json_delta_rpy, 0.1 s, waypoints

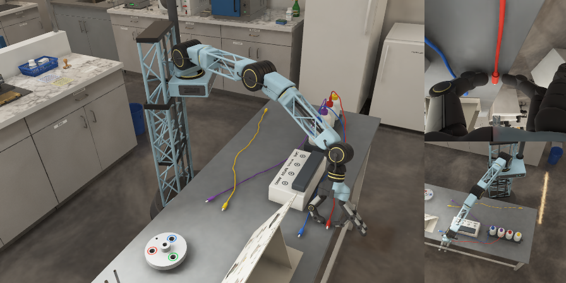R 739 -719 5, -8 -42 -91, 96 -27 4, 25, tips 0 -25 156, 30 125 157, 0 23 159, -30 125 157. Base. Camera 534 -1726 1039, -18 82 -55, 98 18 -6

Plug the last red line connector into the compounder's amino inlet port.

{"arm": {"position": {"x": 0.4, "y": -0.2, "z": -7.9}, "rotation": {"roll": 0.3, "pitch": -0.1, "yaw": -0.4}, "grip": 0.11, "thumb": {"thumb_x": 0.0, "thumb_y": 4.1, "thumb_z": 2.1}, "index": {"index_x": 0.0, "index_y": -0.7, "index_z": 0.5}, "middle": {"middle_x": 0.0, "middle_y": -3.8, "middle_z": 1.1}, "ring": {"ring_x": 0.0, "ring_y": -0.1, "ring_z": 0.2}}}
